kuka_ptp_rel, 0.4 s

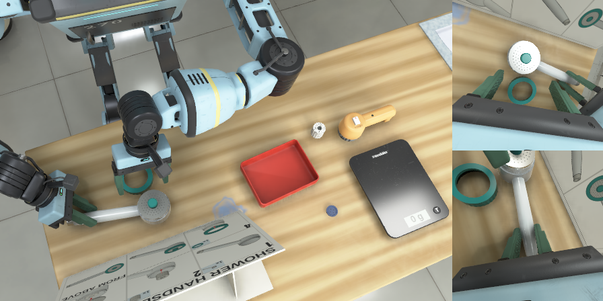R joints 81 47 -45 110 -106 75 -40, 553 -182 24, 30 49 -82, 95 -10 29, 26. L joints 120 11 -81 95 -107 87 89, 530 -47 84, 28 -16 -95, 8 -98 19, 90. Torso joints 315. Base. Camera 874 6 997, -37 15 -92, 28 96 4

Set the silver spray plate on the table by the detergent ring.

R: GRIP(0.0)
L: PTP_REL {A1 0.48, A2 5.35, A3 -3.36, A4 5.20, A5 -9.70, A6 -10.59, A7 -23.60}
